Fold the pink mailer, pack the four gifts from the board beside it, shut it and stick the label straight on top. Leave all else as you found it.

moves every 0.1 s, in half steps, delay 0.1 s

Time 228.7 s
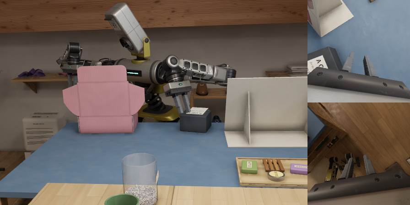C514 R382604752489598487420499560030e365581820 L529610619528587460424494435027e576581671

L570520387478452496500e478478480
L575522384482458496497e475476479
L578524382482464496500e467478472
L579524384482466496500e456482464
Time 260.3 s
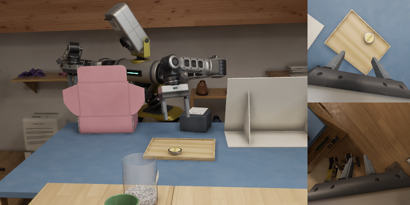C514 R382604752489598487420499560030e365581820 L516609592507595469403499476080e561568661

L486562399494528497500
L484566434496520497500
L491538469
hold
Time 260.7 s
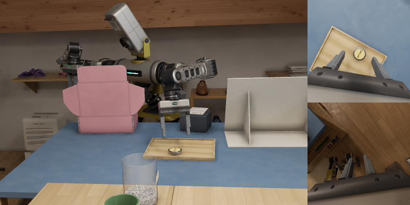C514 R382604752489598487420499560030e365581820 L513619577503594467400500490080e552569655

L501500497497500499500
hold
L497522499500500500492
L492556502
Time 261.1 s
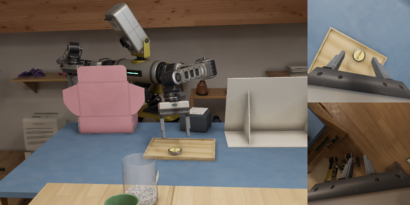C514 R382604752489598487420499560030e365581820 L513621577504594466400500490075e552570655

L492572502
L495558503
L498534501
L500514500
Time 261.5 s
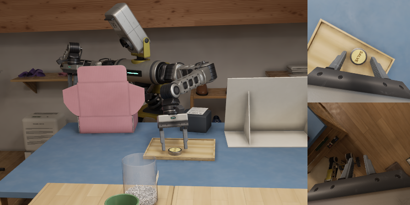C514 R382604752489598487420499560030e365581820 L512633577504594466400500490072e552574654

hold
L500500500
L500500500498500501464
hold
L500500500500500500500
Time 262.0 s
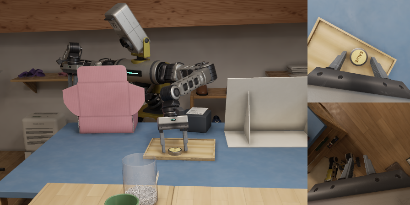C514 R382604752489598487420499560030e365581820 L512633577503594466400500490053e552574654

hold
hold
hold
L501440502
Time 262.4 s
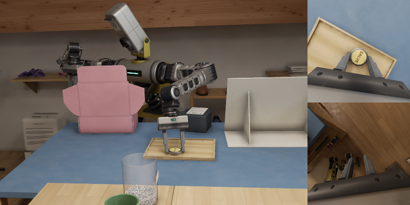C514 R382604752489598487420499560030e365581820 L512633577503594466400500490050e552574654

L500386509e506462511
L499374541500502500500e521458518
L497402576502504499500
L500440608500504500500
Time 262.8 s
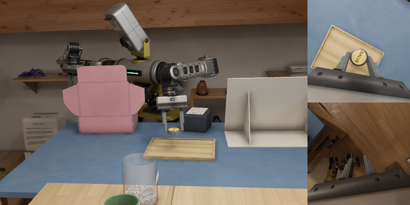C514 R382605752489599487420499560030e365581820 L512610586503594466400500492050e558567658

L500474629500506500500
L498492639502506499500
L497494641502506499500
L497494641502504499500
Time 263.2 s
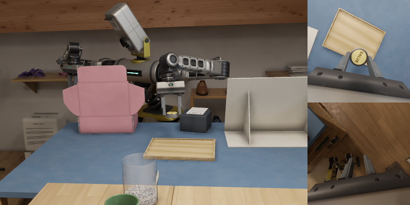C514 R382605752489599487420499560030e365581820 L511606615501594465400500496050e572574667

L497496641503504501500
L493496641504506500500
L485496639502506499500
L457498629502506499500
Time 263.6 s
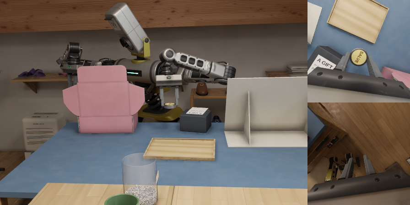C514 R382604752489599487420499560030e365581820 L510604645500593464400500500050e576579672

L429500614503506501500e455424469
L401502592504506500500e419386457
L384504567503506501500e387378455
L368508537503506501500e363394459
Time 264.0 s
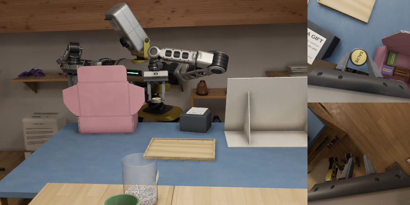C514 R382604752489598487420499560030e365581820 L490604664499594465400501505050e560558663

L361508510503506501500e355422468
L358508495e355448477
L357508489e359468485
L358510486e364482494
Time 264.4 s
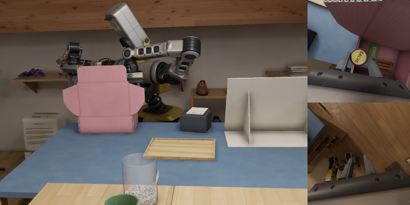C514 R382604752489598487420499560030e365581820 L461606665499594466400501507050e529545658

L359514485e369496503
L373540485e380516504
L391572485e394534501
L430606487
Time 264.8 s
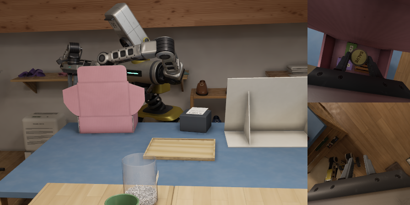C514 R382604752489598487420499560030e365581820 L434614661499594466400501507050e502547659

L469622489
L493598495
L497560499501502502500
L499526503
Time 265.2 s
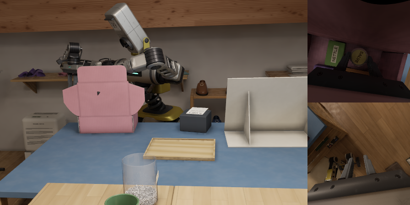C514 R382604752489598487420499560030e365581820 L430633660498594466400500508050e496557657

hold
hold
hold
L500502500500500500510
L500500500500500500507
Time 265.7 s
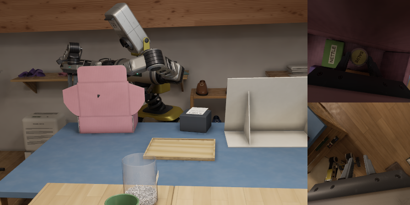C514 R382604752489598487420499560030e365581820 L430634660497594466400500508053e495557656

L500500500
hold
L500468500
L501408502
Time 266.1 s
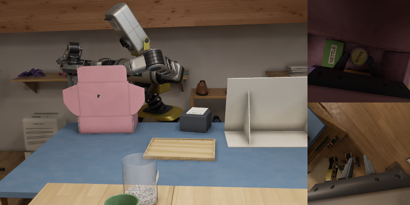C514 R382605752489598487420499560030e365581820 L430634660498594466400500508057e496556657

L520374508500498500500e541438517
L556380512500494500500e566438515
L595414514500492500500e595456505
L626456516503490501500e618480497
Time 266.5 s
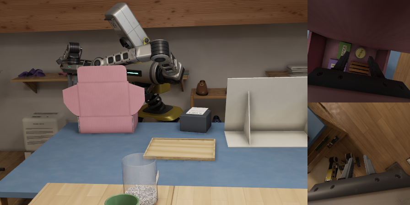C514 R382605752489599487420499560030e365581820 L438610662498594466400499505057e510545659

L642484516503488501500
L646494516502486499500
L647494514500486500492
L647496509502488499500
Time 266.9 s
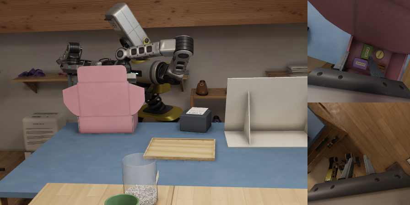C514 R382605752489599487420499560030e365581820 L468605665499594466400498497057e540548659

L638498496503478501490e639564529
L618500475505462504500e617572534
L598502454507448505493
L584504436507440505500
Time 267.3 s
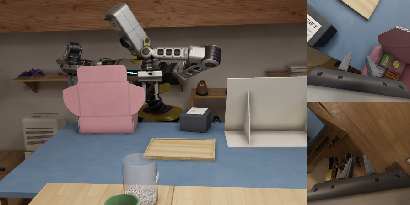C514 R382604752489598487420499560030e365581820 L495604662503595469403495476035e566563666

L576506424507438505493
L569506421505436506500
L553510416505436506494
L528514411505436506500
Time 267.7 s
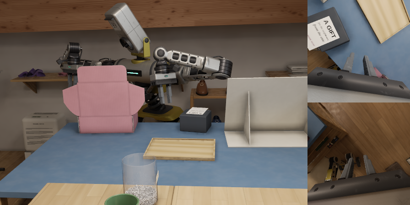C514 R382604752489598487420499560030e365581820 L511605646510597477424493435022e573574669

L496522405505436506500
L462534400505436506500e441450461
L438558408505440504500
L431586428503448505500
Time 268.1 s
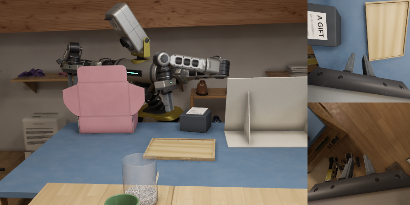C514 R382604752489598487420499560030e365581820 L507611626513598489462494408022e562566661

L447584455500464504500
L475546479499482503500
hold
hold
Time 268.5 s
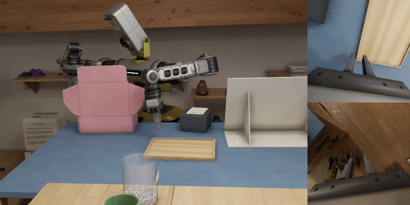C514 R382604752489598487420499560030e365581820 L498624618513599493483495402022e554566657

L500502500
L500518500
L500546500
L499558498
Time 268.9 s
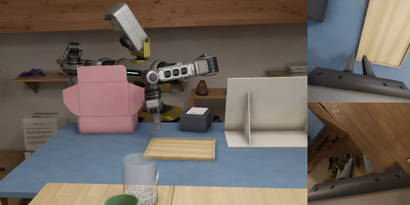C514 R382604752489598487420499560030e365581820 L498626618513599493483495402022e554568656

L500544500
L500522500
Le502510499
hold
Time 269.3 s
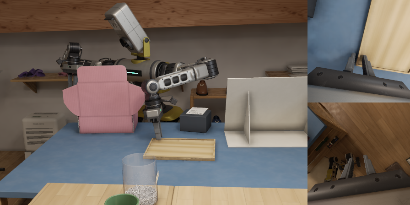C514 R382604752489598487420499560030e365581820 L498634618513599492483495402022e554570656

hold
hold
L500500500500500500478
hold
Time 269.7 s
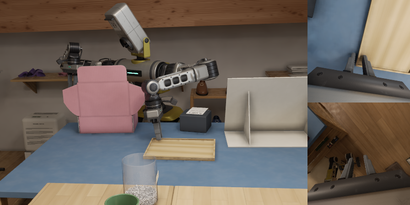C514 R382604752489598487420499560030e365581820 L498634618513599493483495402013e554571656

hold
hold
L500500496
L500500487
L499500464
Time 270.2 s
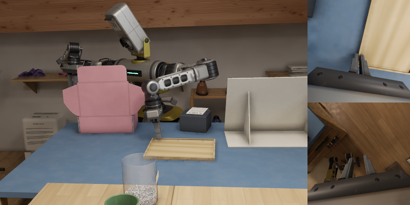C514 R382604752489598487420499560030e365581820 L498634617513599493483495402006e554570655

L498500436
L498500418497500499500
L498500413494500501500
L498500413489500501500
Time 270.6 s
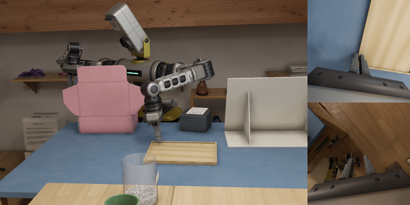C514 R382604752489598487420499560030e365581820 L498634603513599493484495401006e545570652

L498500413488500502500
L505500414488500502500
L515500416489502501500
L529500422488500499500
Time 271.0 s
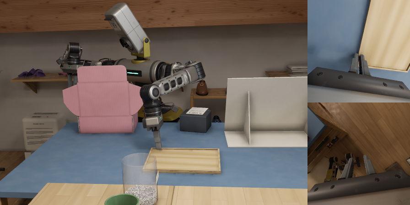C514 R382604752489598487420499560030e365581820 L498634585512598486484488402006e535573649

L546500433489500497500
L565500448490498494500
L578498464491496487500
L584498474491496482500
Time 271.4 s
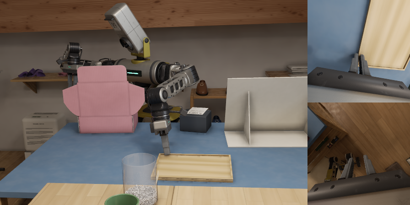C514 R382604752489598487420499560030e365581820 L509634572514597480484483403006e532575648

L584498479491496482500
L585498481491494482500
L586498482493494481500
L584498483493494481500
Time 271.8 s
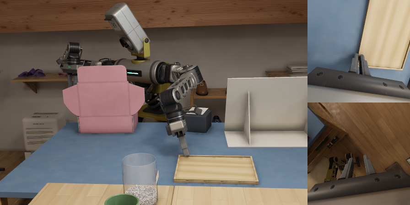C514 R382604752489598487420499560030e365581820 L527634567528593475484479403006e537576649

L581498482491494482500
L583498482491496482500
L583498482492496484500
L584498483492494484500
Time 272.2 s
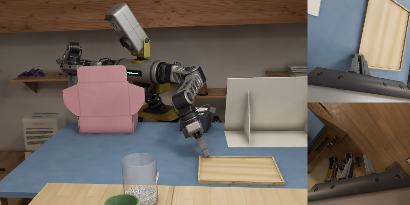C514 R382604752489598487420499560030e365581820 L545633564540587471484476404006e540578649

L584498483491494482500
L581498482491494482500
L581498482489494483500
L567498485491496487500
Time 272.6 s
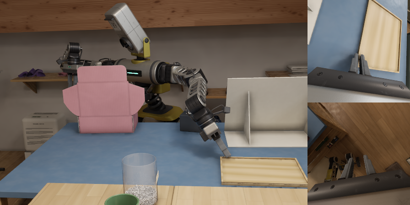C514 R382604752489598487420499560030e365581820 L563633560552579468486472405006e539581649

L546500489494496489500
L521500493
hold
hold
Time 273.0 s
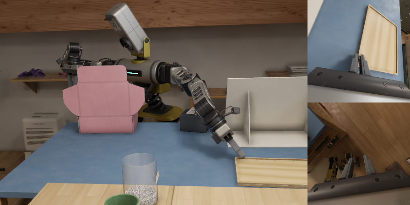C514 R382605752489598487420499560030e365581820 L571633558557575467486470406006e536585648

L502500499
hold
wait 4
L501500497
hold
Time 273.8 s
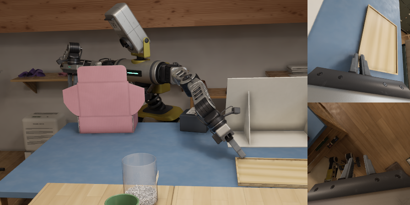C514 R382604752489598487420499560030e365581820 L572633558557575467486470406006e535586648

hold
hold
L500500500500500500514
hold
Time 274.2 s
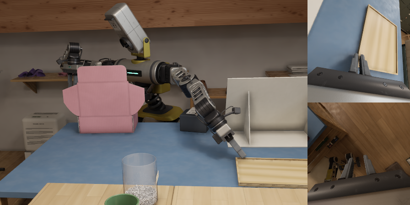C514 R382604752489598487420499560030e365581820 L572633558557575467486470406011e535586648

hold
hold
L497484499
L491458500
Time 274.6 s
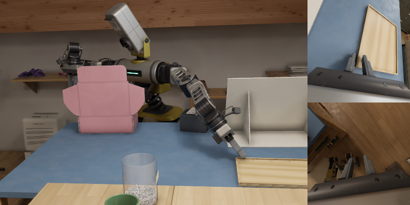C514 R382604752489598487420499560030e365581820 L572632558557575467486470406020e535585648

L486446507500502500500
L482458521503504501500
L479474529504506503500e569468525
L476478533504508503500e565482525
